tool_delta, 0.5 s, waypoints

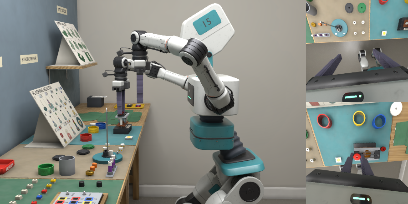R -170 354 1942, 0 100 0, 27 0 96, 29. L -58 234 1604, 0 100 0, -5 0 100, 128. Base. Camera 476, 0 15 99, 100 0 0

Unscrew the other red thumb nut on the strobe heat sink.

R500500502500500415512 L500500500
